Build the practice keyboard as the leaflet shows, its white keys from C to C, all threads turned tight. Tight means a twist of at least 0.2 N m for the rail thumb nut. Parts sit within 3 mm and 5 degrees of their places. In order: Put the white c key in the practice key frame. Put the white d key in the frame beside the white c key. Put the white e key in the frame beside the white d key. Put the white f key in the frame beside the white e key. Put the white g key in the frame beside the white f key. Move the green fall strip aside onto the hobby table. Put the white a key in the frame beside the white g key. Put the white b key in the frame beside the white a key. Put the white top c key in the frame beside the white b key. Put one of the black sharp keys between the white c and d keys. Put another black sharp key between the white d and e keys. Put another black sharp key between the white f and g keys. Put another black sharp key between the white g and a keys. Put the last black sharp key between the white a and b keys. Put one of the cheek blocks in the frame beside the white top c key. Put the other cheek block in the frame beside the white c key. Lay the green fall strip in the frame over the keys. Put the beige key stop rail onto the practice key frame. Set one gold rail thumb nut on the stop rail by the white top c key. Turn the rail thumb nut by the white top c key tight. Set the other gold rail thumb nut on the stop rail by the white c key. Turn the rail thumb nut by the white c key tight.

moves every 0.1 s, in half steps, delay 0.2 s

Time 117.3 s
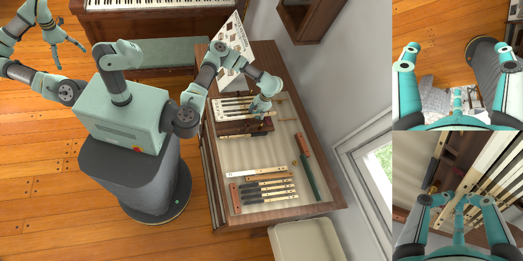C562 R593747410500600498484502599006t500485645i505508642m495507642e531671436 L354696455500600500591500542142t500582647i571459647m429459647e309667410

hold
hold
hold
R502500497
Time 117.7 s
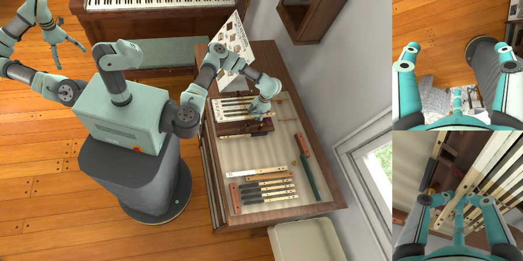C562 R593749410500600498484502599006t500485645i505508642m495507642e530673436 L354696455500600500591500542142t500582647i571459647m429459647e309667410

R502502497501502503500
R501504498
R501506498499502504500
R501508498
R501512498
R501518498500500500500
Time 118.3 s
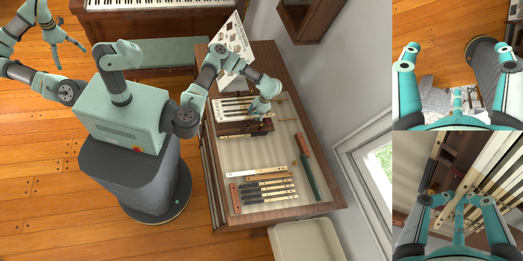C562 R593750410499600498484502599006t500485645i505508642m495507642e531674436 L354696455500600500591500542142t500582647i571459647m429459647e309667410

R501520498501498498500
R501516496
hold
R501504498
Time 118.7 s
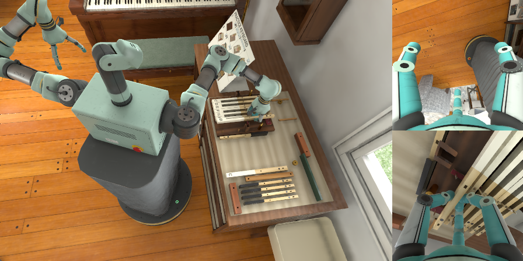C562 R593753410499600498484502599006t500485645i505508642m495507642e531676436 L354696455500600500591500542142t500582647i571459647m429459647e309667410

R501500498500502500500
hold
hold
hold
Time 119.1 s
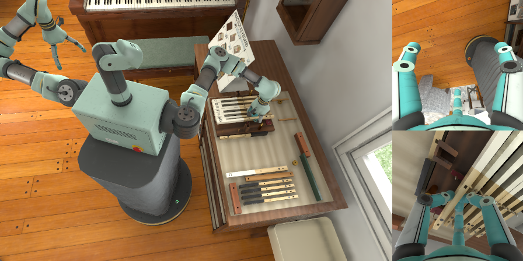C562 R593754409499600498484502599006t500485645i505508642m495507642e531677436 L354696455500600500591500542142t500582647i571459647m429459647e309667410

Rt500518490i485488488m516487487
Rt500506497i495496496m506495496
Rt500499500i501500500m499500500
Rt500498500i502501500m498501500
Rt500498500i502501500m498501500
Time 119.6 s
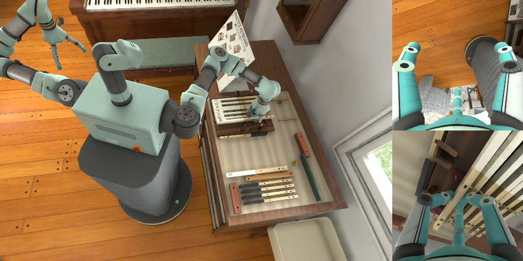C562 R593754409499600498485502599008t500484646i506508642m494508642e531677436 L354696455500600500591500542142t500582647i571459647m429459647e309667410

hold
Rt500500499
Rt500499500i503501501m496501501
Ri506501503m493501503
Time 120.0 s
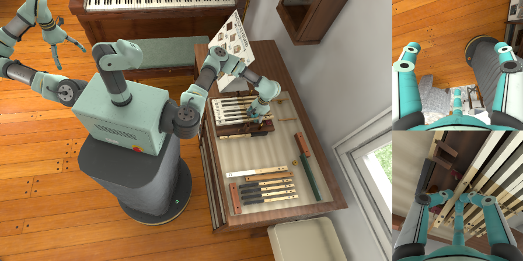C562 R593754409499600498485502599012t500482646i508509642m492509643e531677436 L354696455500600500591500542142t500582647i571459647m429459647e309667410

Rt500498501i507501503m492501503
Ri506501503m494501503
Ri505501502m496501502
hold
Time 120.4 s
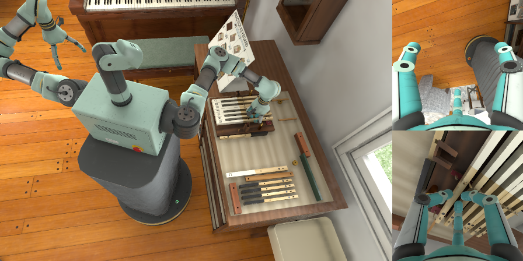C562 R593754409499600498485502599019t500481646i513510645m486510645e531677436 L354696455500600500591500542142t500582647i571459647m429459647e309667410

R499492497
R499456494t500499500
R497418486t500495500i504502500m496502500
R486408455t500491500i508504500m492504500
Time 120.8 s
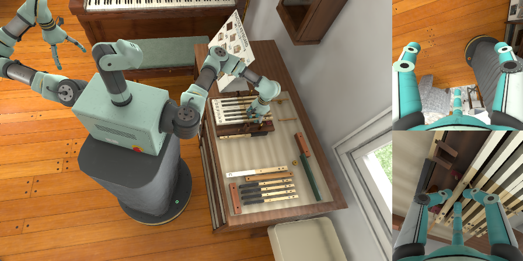C562 R593753409499600498485502599025t500480646i518511646m483510647e531677436 L354696455500600500591500542142t500582647i571459647m429459647e309667410

R474424419501502503500e518424490
R465456386501502506500m495503500e531440485
R461478369500502507500e550452475
R459494361499500509500
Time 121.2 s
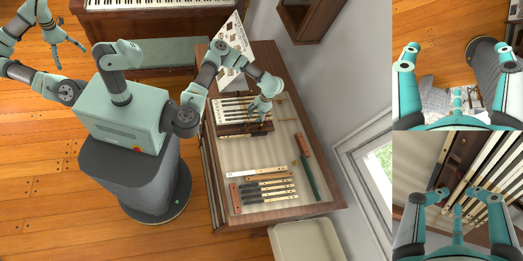C562 R591742405499600498485502599039t500472646i524514646m477513647e531667436 L354696455500600500591500542142t500582647i571459647m429459647e309667410

R458500360499500509500
R456506359
R455512361500502507500
R455520361500502507500
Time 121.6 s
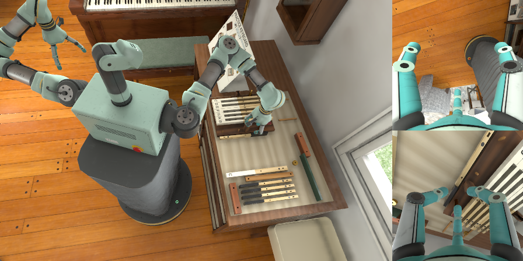C562 R584739382495600498485501599043t500471646i525515647m475515647e543659430 L354696455500600500591500542142t500582647i571459647m429459647e309667410

R457528362498502506500e598510430
R458534363498502506500
R459536366498500506500
R461534374498500506500
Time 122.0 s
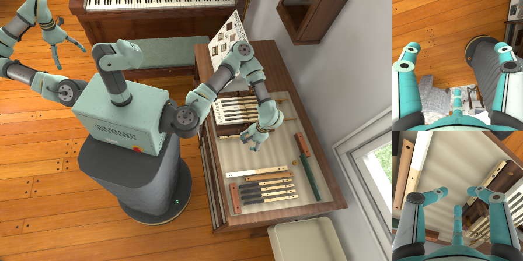C562 R578742363492600499486500599043t500471646i525515647m475515647e555660422 L354696455500600500591500542142t500582647i571459647m429459647e309667410

R464528388498500506500
R472522412
R478514438499500504500
R488508463
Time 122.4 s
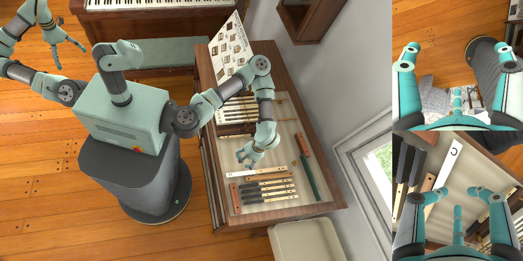C562 R571748343489599498486500599043t500471646i525515647m475515647e570663408 L355696455500600500591500542142t500582647i571459647m429459647e309667410

hold
hold
hold
hold
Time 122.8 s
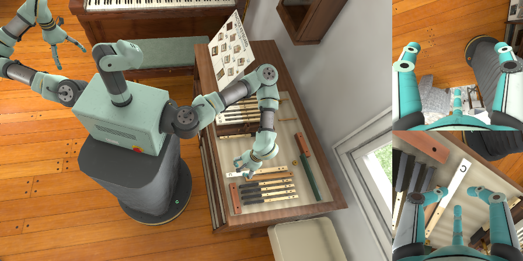C562 R569750335487599498486500599043t500471646i525515647m475515647e575666401 L355696455500600500591500542142t500582647i571459647m429459647e309667411

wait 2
R499528497
R501556496
R501572496
R501568496
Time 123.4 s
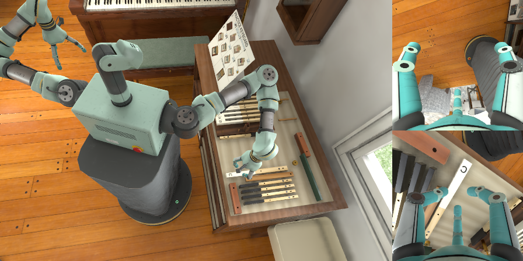C562 R569753335487599498486500599043t500471646i525515647m475515647e576668401 L354696455500600500591500542142t500582647i571459647m429459647e309667411

R499554497
R498540499
R497524508
R496512517
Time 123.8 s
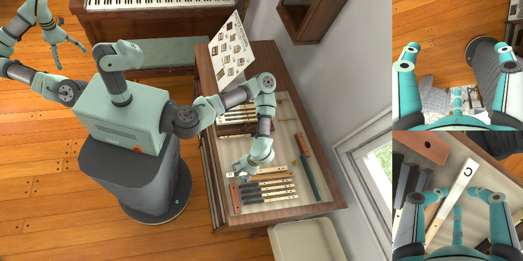C562 R569762335487599498486500599043t500471646i526515647m475515647e576675400 L355696455500600500591500542142t500582647i571459647m429459647e309667411

R496504524
R494500527
R496498528
R496498528e481490526
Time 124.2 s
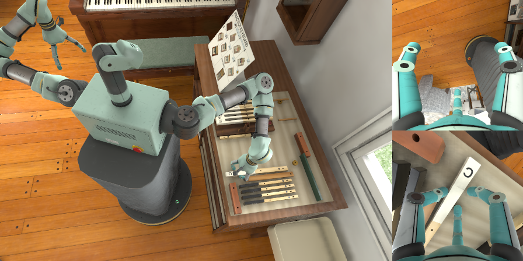C562 R568764338487599498486500599043t500470646i526515647m475515647e575678402 L355696455500600500591500542142t500582647i571459647m429459647e309667411

R496498528
R496498528
R497494519
R499488509
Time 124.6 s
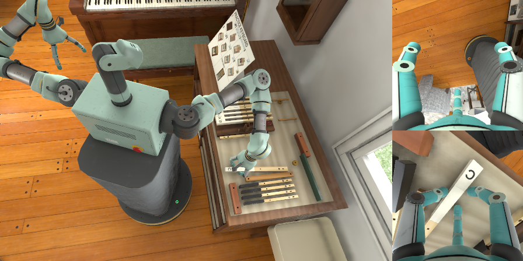C562 R568764343487599498486500599043t500470646i526515647m475515647e571676407 L355696455500600500591500542142t500582647i571459647m429459647e309667410

R500474500
R499460497
R499448497
R499446497
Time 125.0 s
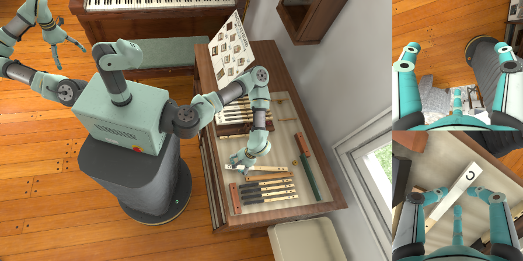C562 R567762344487599498486500599043t500470646i526515647m475515647e570675408 L355696455500600500591500542142t500582647i571459647m429459647e309667410

R499458497
hold
hold
R501496498
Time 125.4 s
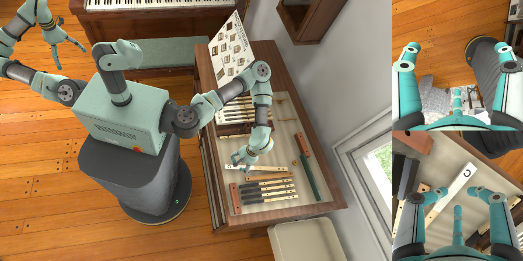C562 R567755344487599498486500599043t500470646i526515647m475515647e570669408 L354696455500600500591500542142t500582647i571459647m429459647e309667410

hold
hold
R527480499501504496500t500501500i498499499m503498499
R554466497502508494500t500505499i493496498m507495498
R587464495501512491500t500501499i498499499m502498499
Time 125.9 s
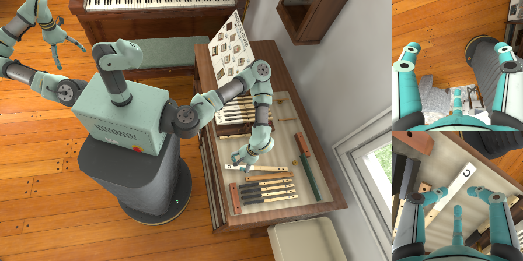C562 R568754344487599498486500599043t500470646i525515646m475515647e570668408 L355696455500600500591500542142t500582647i571459647m429459647e309667410

R607476494502514489500t500505499i494496498m506497498
R620490495500514488500t500499501i503502501m497502501
R623496495502514487500e518508476
R618498496500514488500i504502502
